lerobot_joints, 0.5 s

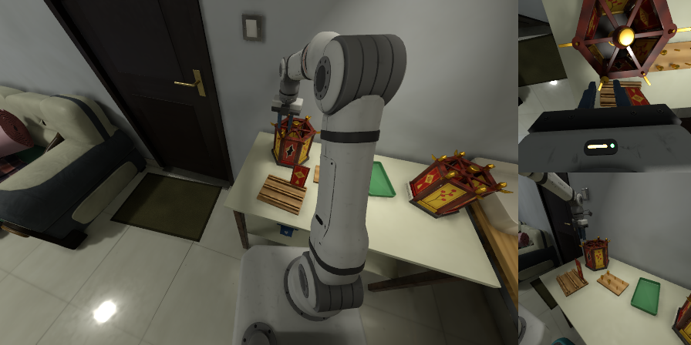R joints -8 27 89 0 65 23, 619 76 246, 0 -1 -100, -26 -96 1, 32. Torso joints 462. Base. Camera -1 154 706, 62 3 -79, 5 -100 0
{"j1.pos": -7.9, "j2.pos": 26.6, "j3.pos": 88.6, "j4.pos": -0.4, "j5.pos": 64.7, "j6.pos": 23.4, "grip.pos": 29, "t1.pos": 461.8, "forward.pos": 0.0, "left.pos": 0.0, "turn_left.pos": 0.0}

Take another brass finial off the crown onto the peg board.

{"j1.pos": -7.9, "j2.pos": 26.9, "j3.pos": 89.2, "j4.pos": -0.3, "j5.pos": 63.7, "j6.pos": 23.3, "grip.pos": 29, "t1.pos": 461.8, "forward.pos": -0.2, "left.pos": 0.0, "turn_left.pos": 0.0}
